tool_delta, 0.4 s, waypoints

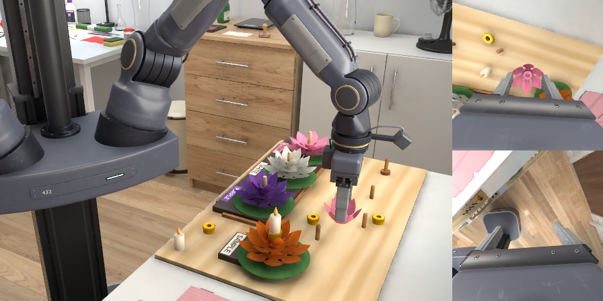R -522 302 523, 0 100 0, -87 0 -49, 110. L 222 489 815, 0 100 0, -33 0 -94, 61. Base. Camera 585, 0 42 91, 100 0 0

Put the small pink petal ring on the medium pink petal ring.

R500500500500500500500 L451362482500499501498 B500500500
